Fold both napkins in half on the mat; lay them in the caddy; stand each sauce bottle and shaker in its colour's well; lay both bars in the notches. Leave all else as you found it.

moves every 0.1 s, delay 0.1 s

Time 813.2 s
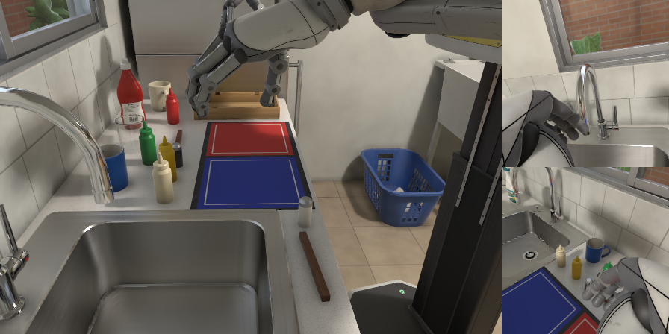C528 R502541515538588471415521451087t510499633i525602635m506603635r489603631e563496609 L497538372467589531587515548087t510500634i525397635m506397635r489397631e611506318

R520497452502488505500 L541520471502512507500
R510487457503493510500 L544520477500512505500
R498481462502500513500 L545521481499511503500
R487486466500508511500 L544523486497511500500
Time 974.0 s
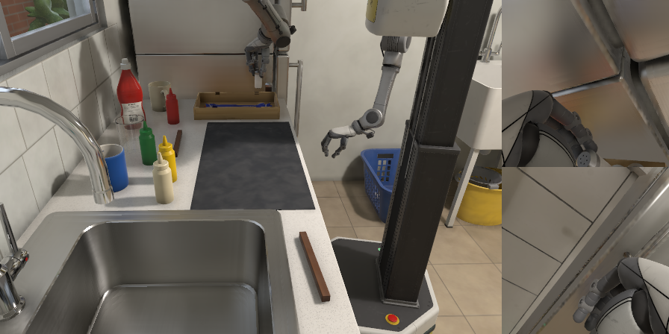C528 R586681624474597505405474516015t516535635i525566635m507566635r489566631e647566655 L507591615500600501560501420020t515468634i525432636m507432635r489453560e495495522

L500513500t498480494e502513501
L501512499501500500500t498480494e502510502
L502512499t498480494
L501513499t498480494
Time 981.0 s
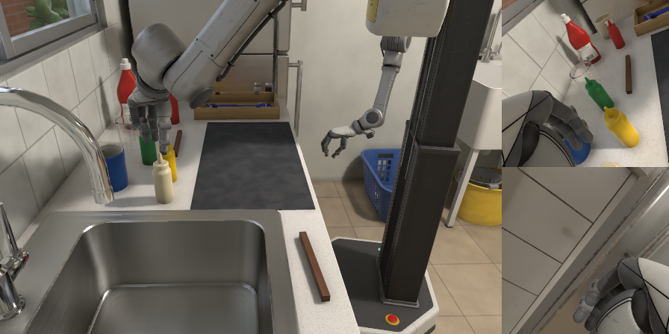C528 R586681624474597505405474516015t516535635i525566635m507566635r489566631e647566655 L451581436500600500560500420053t513484634i526415636m507414635r489457571e532479409

hold
hold
L501507502
L501517503
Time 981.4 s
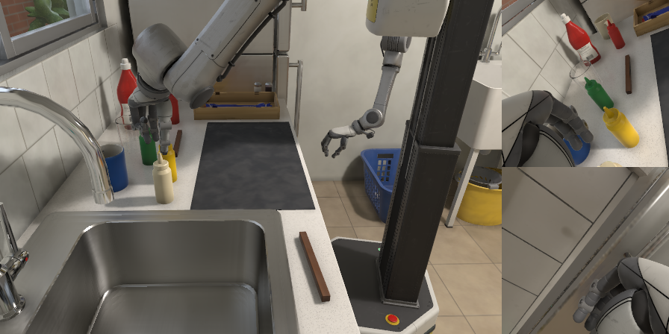C528 R586681624474597505405474516015t516535635i525566635m507566635r489566631e647566655 L452582436500600500560500420053t513484634i526415636m507414635r489457571e532479409

L501525502
L501529502
L502527501
L502522501
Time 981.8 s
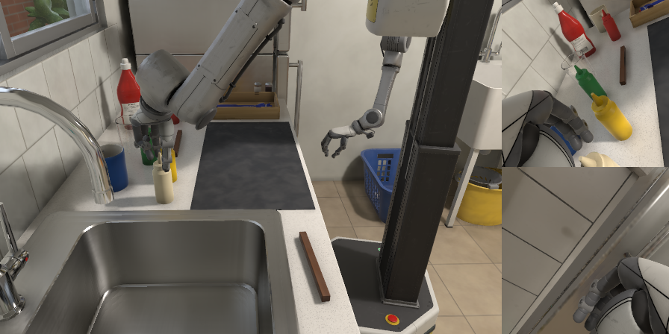C528 R586681624474597505405474516015t516535635i525566635m507566635r489566631e647566655 L451594437501600501560500420053t513484634i526415636m507414635r489457571e530486410

L502516501
L501511501
L501506501
hold
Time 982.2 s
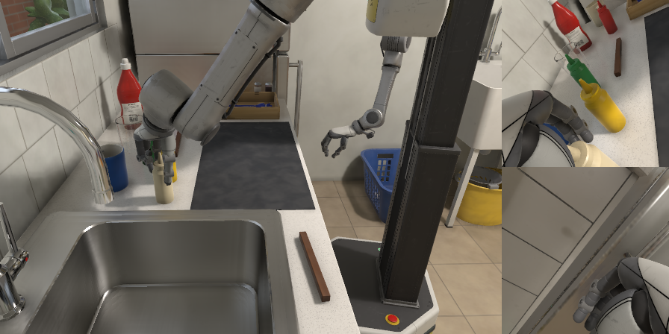C528 R586681624474597505405474516015t516535635i525566635m507566635r489566631e647566655 L452601436500600501560500420053t513484634i526415636m507414635r489457571e528492411

hold
Lt500498500i500502500m500502500
Lt501494500i500505500m500505500
Li500505500
Li500506500m500505500
Lt500497500i500506500m500505500
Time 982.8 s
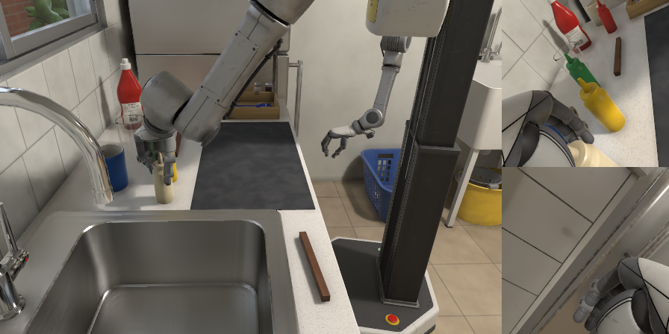C528 R586681624474597505405474516015t516535635i525566635m507566635r489566631e647566655 L452601437500600500560500420045t514479634i526419636m507418635r489457571e528493411

Lt500497500i500506500m500505500
Lt500497500i500506500m500505500
Lt500501500i500501500m500505500
Lt500495499i499503499m500501499
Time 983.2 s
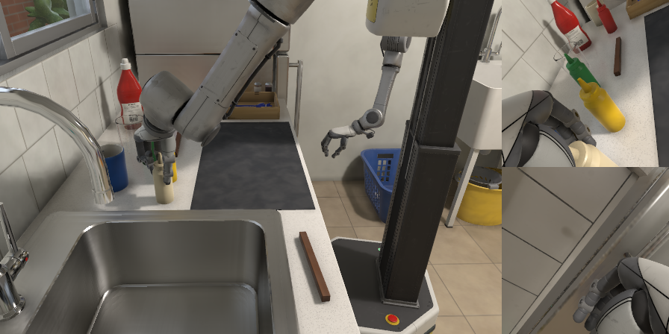C528 R586681624474597505405474516015t516535635i525566635m507566635r489566631e647566655 L452601437500600500560500420037t514478634i526426636m507425636r489457571e528493411

Lt501486497i499506498m500504498r500500498
Lt502478495i499510497m499507497r500500497
Lt502479495i499511497m499509497r500500497
Lt501479495i499512497r500500497
Lt501479495m500509497r500500497
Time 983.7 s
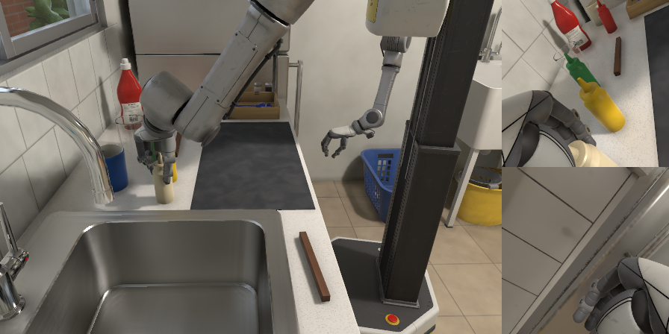C528 R586681624474597505405474516015t516535635i525566635m507566635r489566631e647566655 L452601437500600500560500420034t514475634i526426635m506425635r489456568e528493411

Lt501479495r500500497
Lt501479495r500499497
Lt501479495r500499497
L501496500t501479495r500499497
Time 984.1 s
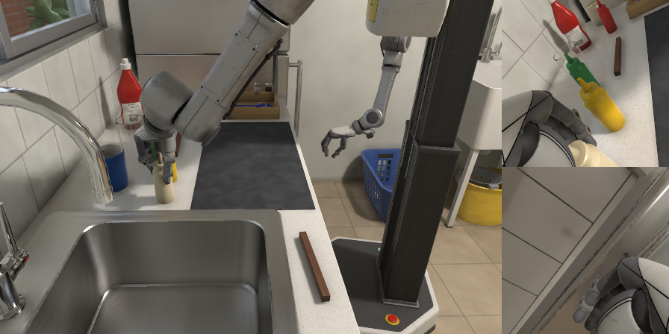C528 R586681624474597505405474516015t516535635i525566635m507566635r489566631e647566655 L452601437500600500560500420033t514475634i526426635m507425635r489456564e528493411

L501486500t501479495
L502474501t501479495r500499498
L502460501t501479495
L504452504t501479495r500498499
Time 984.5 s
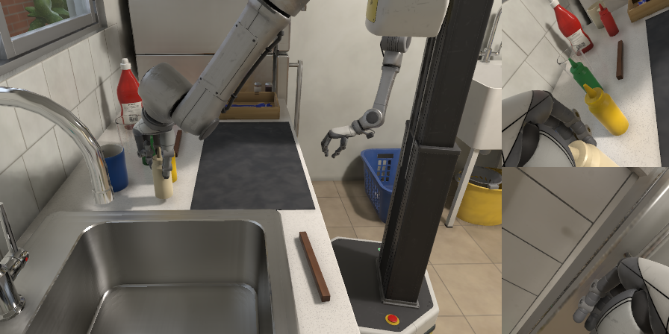C528 R586681624474597505405474516015t516535635i525566635m507566635r489566631e647566655 L452596437500600500560500420033t514475634i526426635m507425635r489455561e529489410

L511459518t501479495
L519473533t501479495
L525487542500500500500t501479495
L527496545t501479495
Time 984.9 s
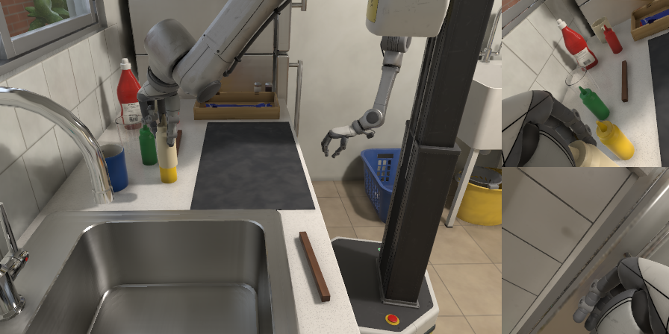C528 R586681624474597505405474516015t516535635i525566635m507566635r489566631e647566655 L456580444500600500560500420033t514475634i526426635m507425635r489453560e535476408

L528499548t501479495
L529500547t501479495
L528499547t501479495
L529500547t501479495
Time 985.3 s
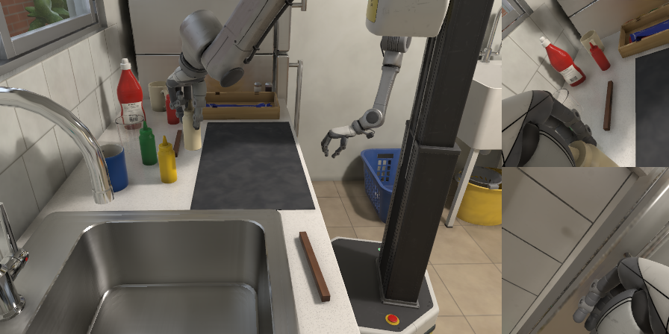C528 R586681624474597505405474516015t516535635i525566635m507566635r489566631e647566655 L467579464500600500560500420033t514475634i526426635m507425635r489453560e536473408

L529500548t501479495
L528500548t501479495
L528499547t501479495
L529500546t501479494
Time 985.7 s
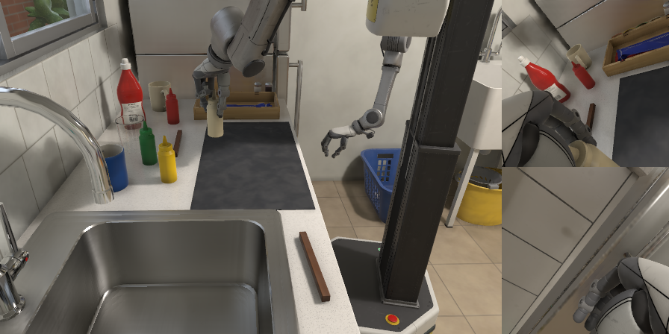C528 R586681624474597505405474516015t516535635i525566635m507566635r489566631e647566655 L479580485500600500560500420033t514475634i526426635m507425635r489453560e530471412

L529500547t501479494
L528500547t501479495i498512497
L527500548t501480495
L525500549t501480495e467510534
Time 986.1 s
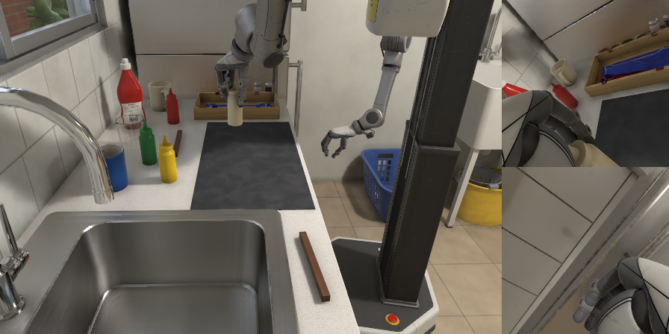C528 R586681624474597505405474516015t516535635i525566635m507566635r489566631e647566655 L491580506500600500560500420033t514475634i526426635m507425635r489453560e519473420

L520500550t501479495e465509541
L516500552t501479495e466512546
L512500553t501479495e468511551
L508500553t501479494e471507555
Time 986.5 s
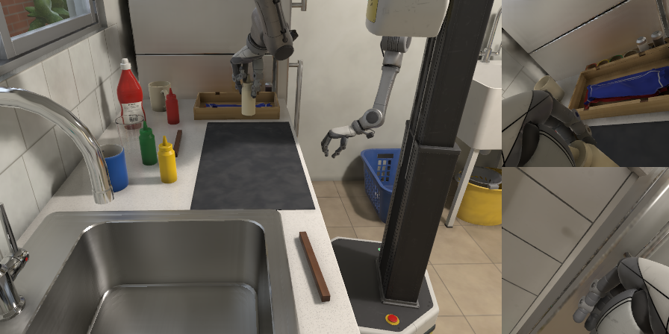C528 R586681624474597505405474516015t516535635i525566635m507566635r489566631e647566655 L499581528500600500560500420033t514475634i526426635m507425635r489453560e504478438

L503499554t501479494e476507556
L500499554t501479494e481506556
L499500553501500500500t501479495e485503555
L497500552t501480495e489501553
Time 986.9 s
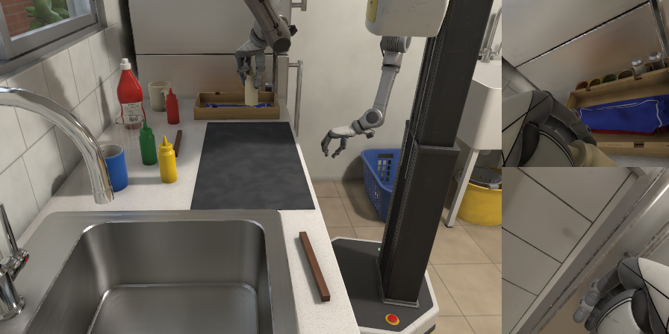C528 R586681624474597505405474516015t516535635i525566635m507566635r489566631e647566655 L501581552500600500560499420033t514475634i526426635m507425635r489453560e493481462

L496499552t501480495
L496499553t501479495
L497499553t501479495e500502553
L497500552t501479495e502500550
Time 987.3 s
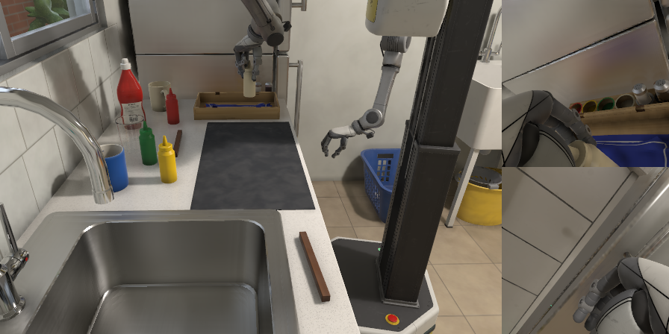C528 R586681624474597505405474516015t516535635i525566635m507566635r489566631e647566655 L499582576501600500560499420033t514475634i526426635m507425635r489453560e489482486

L496499552t501479494e505501548
L496499552t501479494
L496499550t500479494
L496501545t500479495e511504541
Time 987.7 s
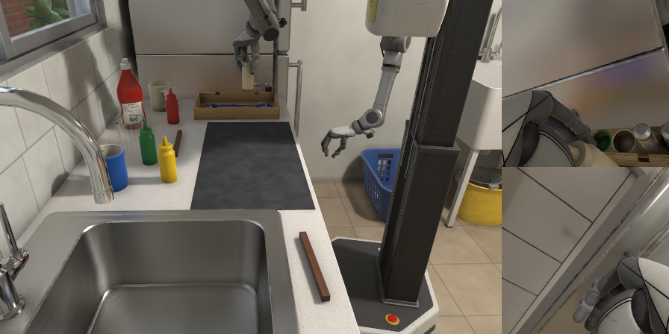C528 R586681624474597505405474516015t516535635i525566635m507566635r489566631e647566655 L497583600501600500560499420033t514475634i526426635m507425635r489453560e491482508

L497506531t500479495e509507530
L498510515t500479495e505515515
L498507503t500479495
L499502498t500479495
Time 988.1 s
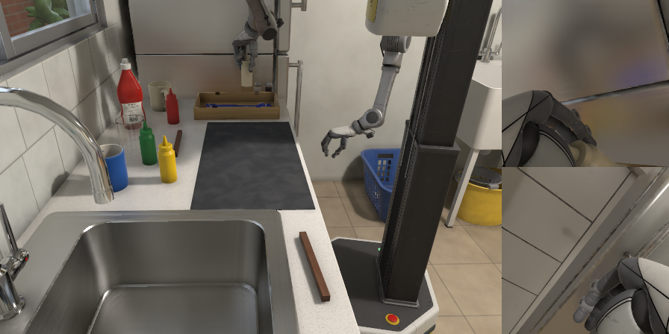C528 R586681624474597504405474516015t516535635i525566635m507566635r489566631e647566655 L496586615501600500560499420033t514475634i526426635m507425635r489453560e494485522

Lt500479494
Lt500479494
Lt500479494
Lt500479495
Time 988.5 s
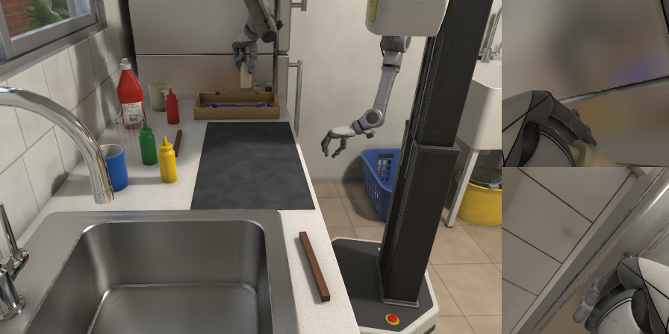C528 R586681624474597505405474516015t516535635i525566635m507566635r489566631e647566655 L495587615500600500560500420033t514475634i526426635m507425635r489453560e494487521

Lt500479495
L500499497t500479495
Lt500479495
Lt500479494
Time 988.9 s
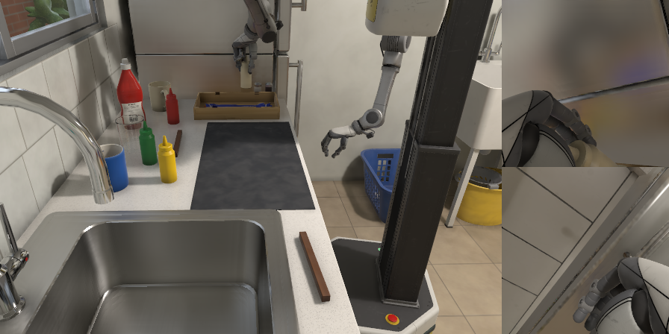C528 R586681624474597505405474516015t516535635i525566635m507566635r489566631e647566655 L495587615500600500560500420033t514475634i526426635m507425635r489453560e494487521

Lt500479494
Lt500479495
L501502500t500479495
L501509501t500479495
L501513502t500479495
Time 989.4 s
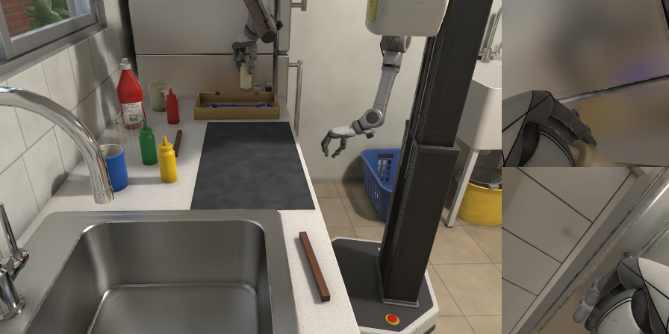C528 R586681624474597505405474516015t516535635i525566635m507566635r489566631e647566655 L495587615500600500560500420033t514475634i526426635m507425635r489453560e494487521

L500513501t500479494
L501512499t500479494
L501511499t500479494
L501512498t500479495
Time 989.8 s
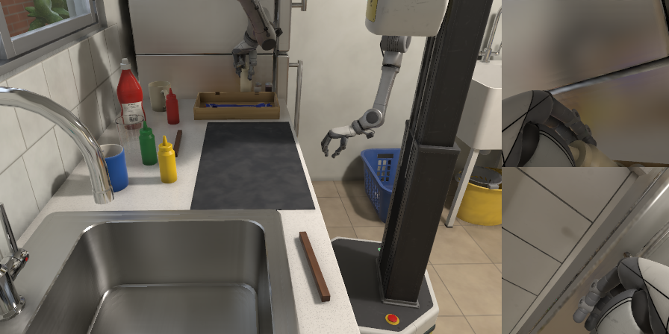C528 R586681624474597505405474516015t516535635i525566635m507566635r489566631e647566655 L495593616500600500560500420033t514475634i526426635m507425635r489453560e495493522

L501513498t500479495
L500510499t500479495e502508504
Lt500479495e502500505
Lt500479495m500508498
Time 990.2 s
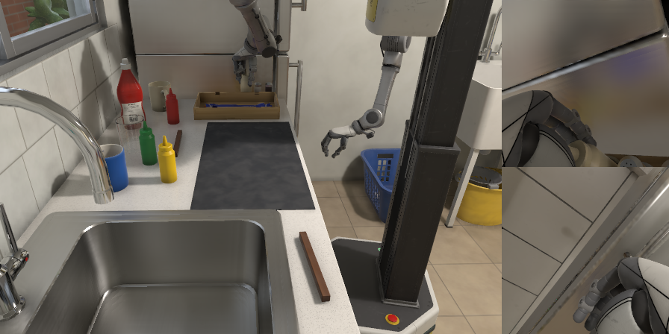C528 R586681624474597505405474516015t516535635i525566635m507566635r489566631e647566655 L495599615500600500560500420033t514475634i526427635m507425635r489453560e495498522

Lt500479495
Lt500479494
Lt500489498i499506499m500504499
Lt500500501i500501500m499500500
Lt500501500i500499500m500499500
hold
Lt500500499i500499500m500499500
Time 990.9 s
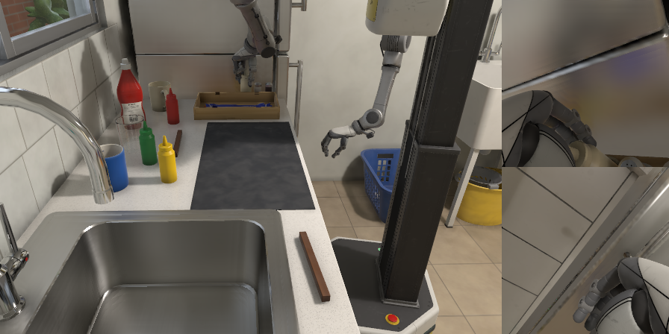C528 R586681624474597505405474516015t516535635i525566635m507566635r489566631e647566655 L495599616500600500560500420036t514477634i526426636m507424635r489453560e495498523

Lt500501500i500499500m500499500
Lt499504500i500495500m500495500
Lt499507500i499491500m500492500r500502505
Lt499505500m500494500
Lt500502500r500501506
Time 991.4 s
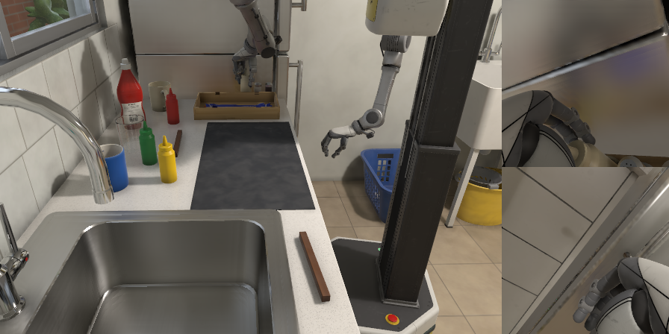C528 R586681624474597505405474516015t516535635i525566635m507566635r489566631e647566655 L495599616500600500560500420046t513481634i526420636m507418635r489454561e495498523

Lr500501506
Lr500501505
Lr500501503
Lr500501502
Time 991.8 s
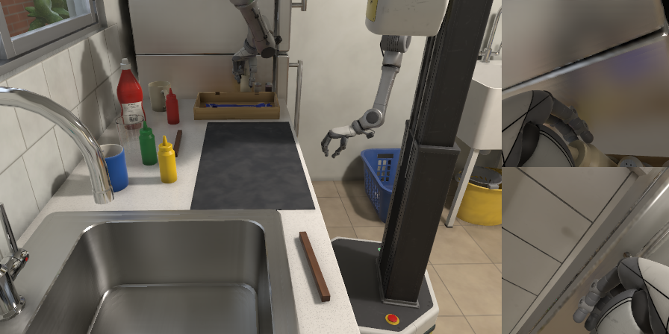C528 R586681624474597505405474516015t516535635i525566635m507566635r489566631e647566655 L495599616500600500560500420052t513484634i526416636m507416635r489456570e495498523

hold
hold
L501487499
L501474498i500499500m500499500
L499462493t500501500
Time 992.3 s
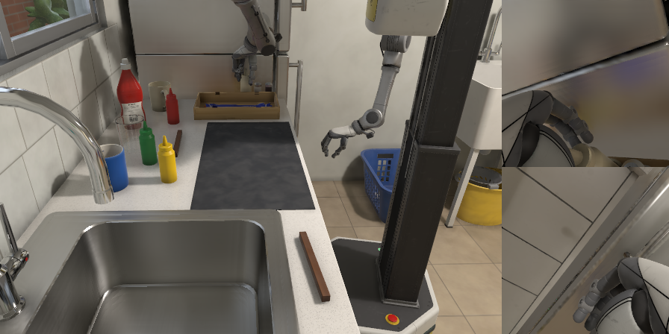C528 R586681624474597505405474516015t516535635i525566635m507566635r489566631e647566655 L495595616500600501560500420052t513484634i526415636m507416635r489457571e495496523

L495457485500499500500m500499500
L488467471499497500500e493466476
L481481458499497500500e492478467
L477492452500497500500e491488458
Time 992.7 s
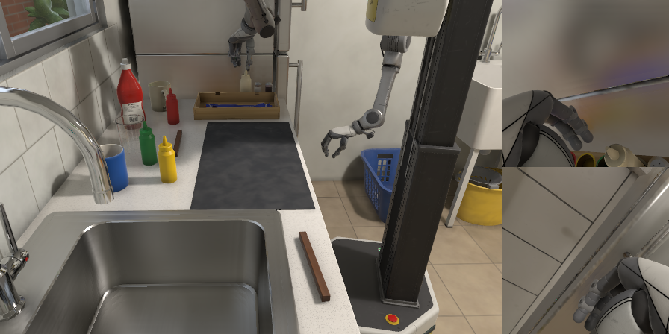C528 R586681624474597505405474516015t516535635i525566635m507566635r489566631e647566655 L491581607499600500562501422053t513484634i526415636m507415635r489457571e492482515

L476497450500496499500e493494457
L477500450500496499500e495496457
L478499451499497500500
L478499450499497500500
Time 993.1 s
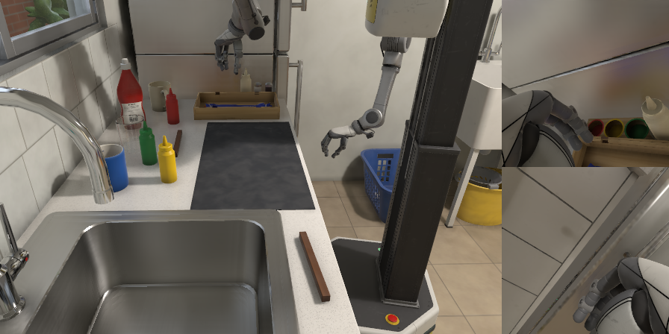C528 R586681624474597505405474516015t516535635i525566635m507566635r489566631e648566656 L480580585500600501566501425054t513484634i526415636m507415635r489457571e489479496

L477500450500496500500
L477499450500496500500e504496458
L477499450500496499500e506493462
L477499451500496500500e508494461
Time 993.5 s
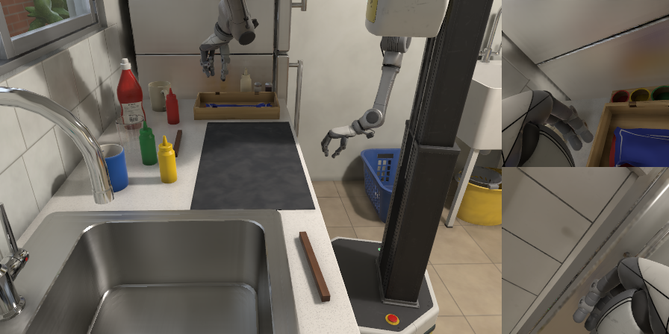C528 R586681624474597505405474516015t516535635i525566635m507566635r489566631e648566655 L470579564500600501570501429054t513484634i526415636m507415635r489457571e490478475

L477499451499496500500
L478499451499496500500
L477498451500496500500
L477500450500497500500
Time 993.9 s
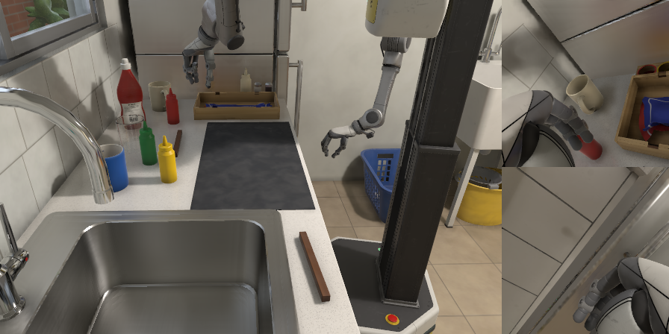C528 R586681624474597505405474516015t516535635i525566635m507566635r489566631e648566656 L460579543500600500574500433054t513484634i526415636m507415635r489457571e495476458

L477499451500497500500e512496473
L478499452500496500500e512494476
L477499452500496500500
L478499451500496500500
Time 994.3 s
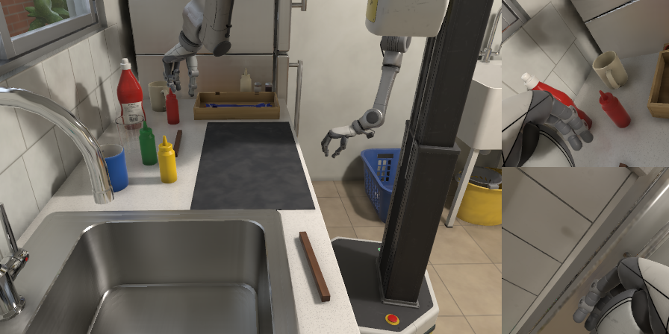C528 R586681624474597505405474516015t516535635i525566635m507566635r489566631e647566655 L450579521500600500578500437054t513484634i526415636m507415635r489457571e501474445

L478498451500496500500
L477499451500496500500
L477499452499496500500
L478498454499496500500
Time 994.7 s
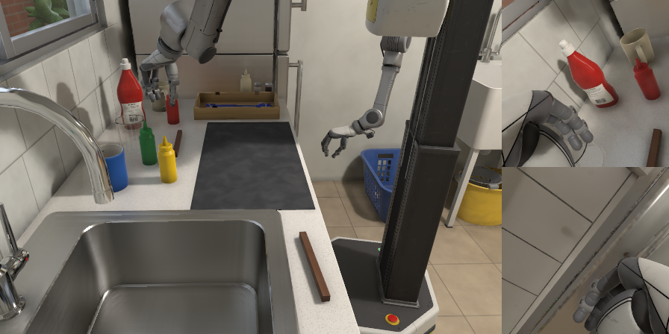C528 R586681624474597505405474516015t516535635i525566635m507566635r489566631e647566655 L440579499500600501581500442054t513484634i526415636m507415635r489457571e506474435

L480499458500497500500
L487503470500498501500
L493507482
L498506493
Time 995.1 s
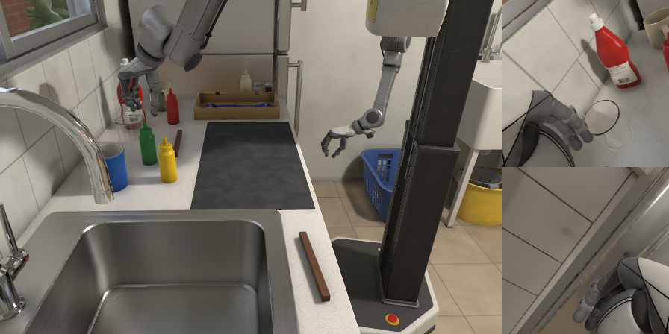C528 R586681624474597505405474516015t516535635i525566635m507566635r489566631e647566655 L432580483500600500583500445054t513484634i526415636m507415635r489457571e509474431

L500501499500499500500
hold
hold
hold
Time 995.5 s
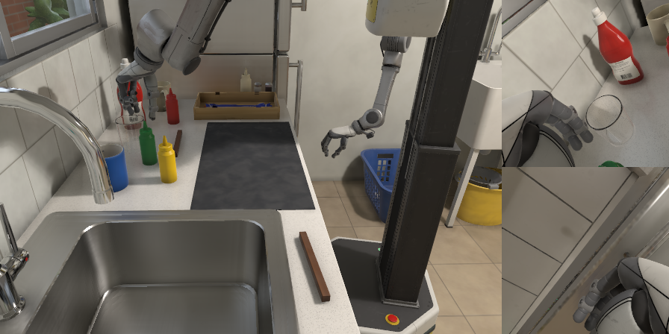C528 R586681624474597505405474516015t516535635i525566635m507566635r489566631e647566655 L432581482500600500584500446054t513484634i526415636m507415635r489457571e509476431

hold
L501499501
hold
L502499501
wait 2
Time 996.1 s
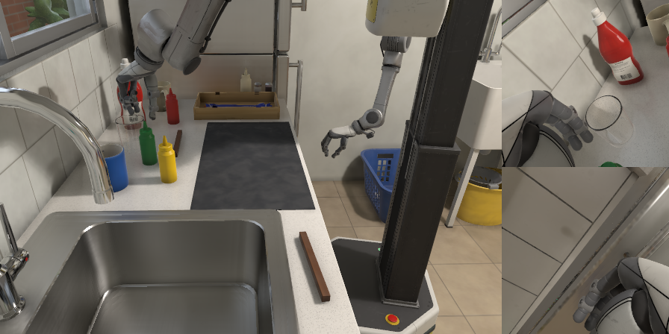C528 R586681624474597505405474516015t516535635i525566635m507566635r489566631e647566655 L432581483500600500584500446054t513484634i526415636m507415635r489457571e509476431

L501499500
L501504501
L501512502
L500521502
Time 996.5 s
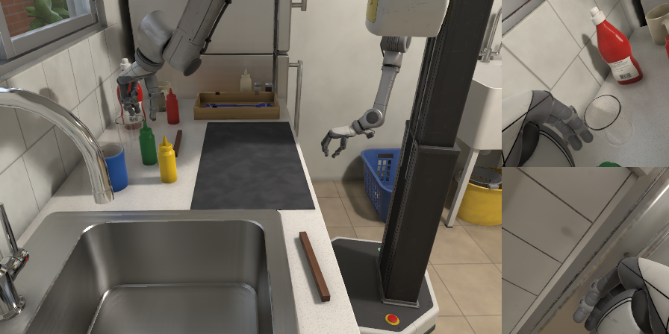C528 R586681624474597505405474516015t516535635i525566635m507566635r489566631e647566655 L432583483500600500584500445054t513484634i526415636m507415635r489457571e509476431

L500527501
L501529500
L501525500
L501519500
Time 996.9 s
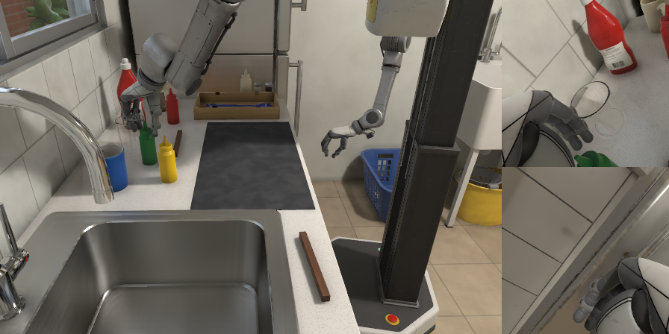C528 R586681624474597505405474516015t516535635i525566635m507566635r489566631e647566655 L432595483501600500584500445054t513484634i526415636m507415635r489457571e508487431

L502514501
L502509501
hold
L501500500
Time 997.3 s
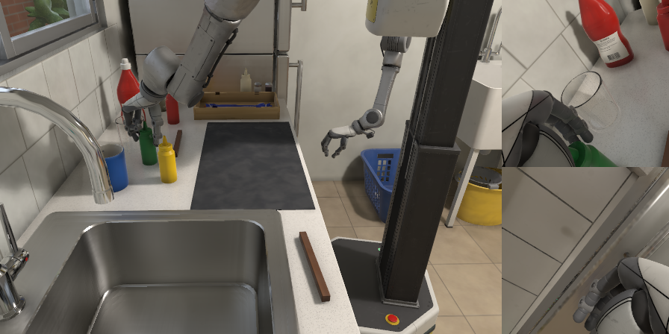C528 R586681624474597505405474516015t516535635i525566635m507566635r489566631e647566655 L432601483500600500584500446054t513484634i526415636m507415635r489457571e508494431

hold
Lt501496500i500504500m500503500
Lt501495500i500505500m500505500
Lt501495500i500505500m500505500
Lt501496500i500506500m500505500
